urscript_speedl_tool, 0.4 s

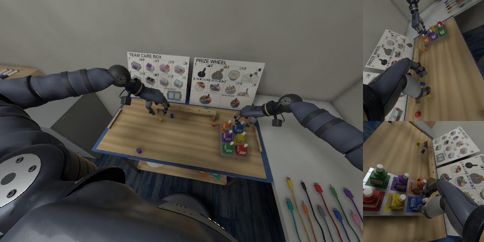R 323 527 380, 1 100 -1, -85 1 52, 17, tips 15 31 124, 24 63 124, 6 63 125, -10 40 62, -21 39 56. L -110 433 385, 0 100 0, -98 0 -21, 34, tips 14 -22 125, 24 -72 126, 6 -72 125, -10 -40 66, -22 -39 60. Base. Head 23 53. Camera 624, 0 79 61, 100 0 0

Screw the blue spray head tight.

speedl(in_tool([0.001, -0.004, 0.001, 0.01, 0.01, 1.31]), a=5) # right
rq_move(250) # right
set_thumb([0.001, 0.007, -0.004]) # right
set_index([-0.001, -0.006, -0.003]) # right
set_middle([0.001, -0.007, -0.002]) # right
set_ring([0.000, 0.001, -0.007]) # right
set_little([-0.002, 0.000, -0.006]) # right
speedl(in_tool([0.000, -0.001, 0.000, 0.00, 0.00, 0.00]), a=5) # left
rq_move(163) # left
set_thumb([0.000, 0.000, 0.000]) # left
set_index([0.000, 0.000, 0.000]) # left
set_middle([0.000, 0.000, 0.000]) # left
set_ring([0.000, 0.000, 0.000]) # left
set_little([0.000, 0.000, 0.000]) # left
set_base([0.000, 0.000, 0.000])
set_head([0.00, 0.00])
